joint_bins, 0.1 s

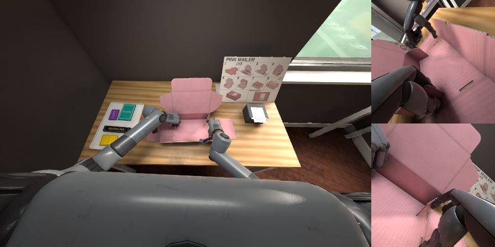R joints -8 30 -45 101 -36 -44 72, 463 -133 849, 25 0 -97, 97 1 25, 52, tips 17 0 123, 28 93 125, 6 44 75, -13 40 67. L joints 10 28 -37 93 52 -51 -56, 495 90 820, 20 2 -98, -17 98 -2, 0, tips 18 -39 123, 24 -53 124, 6 -52 123, -13 -50 120. Torso joints 805. Base. Head 3 61. Camera 110 1 1542, 48 2 -88, 4 -100 0

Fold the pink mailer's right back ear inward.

130 118 128 117 111 126 140 140 128 128 128 128 128 128 128 128 128 128 128 128 128 128 128 128 128 128 128 0 128 128 128 128 128 128 128 128 128 128 128 128 128 128 128 128 128 128
